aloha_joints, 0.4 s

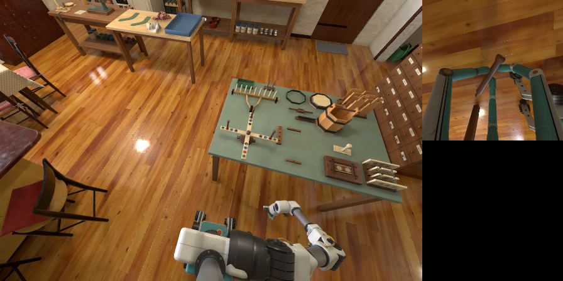R joints 15 57 -60 70 -118 42 62, 317 -422 470, 1 0 -100, -68 73 -1, 20, tips 0 -13 197, 16 9 200, -16 9 200. Torso joints 371. Base. Camera 64 3 1882, 51 11 -86, 20 -98 -1
[0.258, 0.987, -1.041, 1.219, -2.051, 0.737, 1.075, 0.11, 0.000, -0.013, 0.197, 0.016, 0.009, 0.200, -0.016, 0.009, 0.200, 0.371, 0.000, 0.000, 0.000]

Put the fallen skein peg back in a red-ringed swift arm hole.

[0.244, 0.960, -1.023, 1.175, -2.033, 0.742, 1.031, 0.03, 0.000, -0.003, 0.194, 0.012, 0.000, 0.198, -0.013, 0.000, 0.198, 0.401, 0.000, 0.000, 0.000]
